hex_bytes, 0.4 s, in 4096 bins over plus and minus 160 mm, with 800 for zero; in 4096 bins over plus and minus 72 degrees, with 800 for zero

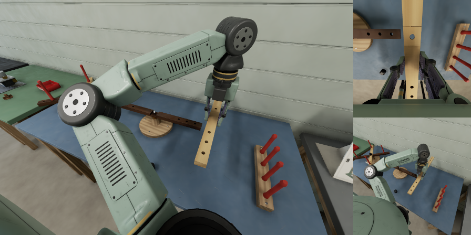R 130 303 336, 1 100 0, 93 -1 -37, 31. Base. Head 23 42. Camera 504, 0 67 74, 100 0 0

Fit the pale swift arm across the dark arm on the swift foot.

8083718AF800800800D45800800800800800
